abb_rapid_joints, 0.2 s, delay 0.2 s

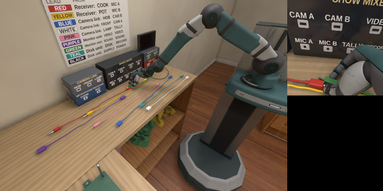R joints 67 53 94 -17 51, 358 -625 16, 57 -16 -80, -27 -96 1, 8, tips 15 30 124, 16 60 126, 6 44 70. Torso joints 650. Base. Camera 880 -37 540, -59 -53 -62, -67 75 0
MoveAbsJ [67.5,52.6,94.1,-17.0,50.6], vmax, fine, tool0;
g_MoveTo 7.5;
Set_thumb [15.4,29.6,124.5];
Set_index [16.1,60.2,125.7];
Set_middle [6.3,44.0,70.5];
Set_torso [650.0];
Set_base [0.0,0.0,0.0];

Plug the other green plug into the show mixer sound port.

MoveAbsJ [67.9,55.2,99.2,-34.3,63.9], vmax, fine, tool0;
g_MoveTo 0.0;
Set_thumb [15.4,34.0,123.6];
Set_index [16.5,56.9,124.9];
Set_middle [6.3,43.8,70.8];
Set_base [-0.1,0.0,0.0];
